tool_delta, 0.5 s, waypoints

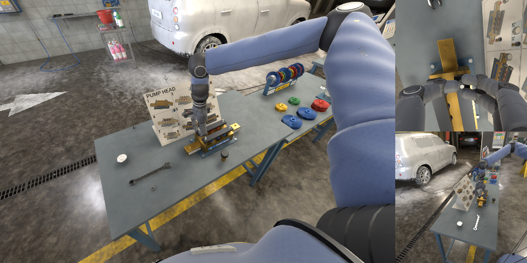R 9 596 566, 0 100 0, -32 0 95, 3, tips 0 -15 159, 15 10 160, -15 11 160. Base. Head -15 46. Camera 696, 0 72 69, 100 0 0

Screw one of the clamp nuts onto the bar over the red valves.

R501501500500500499511t500495500i500506500m500507500 B500500500
